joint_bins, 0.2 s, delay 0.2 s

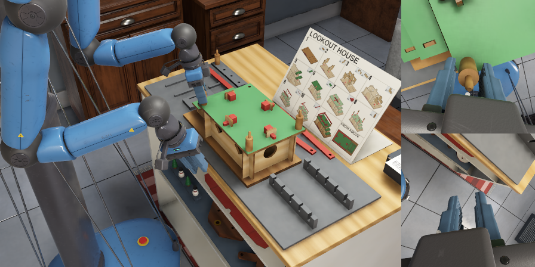R joints -11 -26 132 0 -81 -69, 363 -159 209, 42 9 -90, 90 -19 40, 20. L joints -7 -18 125 -2 -96 8, 363 189 186, 21 0 -98, 2 -100 0, 32. Torso joints 833. Base. Camera 430 -1030 1063, -5 76 -65, 100 3 -5

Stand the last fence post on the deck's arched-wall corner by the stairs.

128 128 128 128 128 128 53 128 130 136 128 119 128 86 128 128 128 128
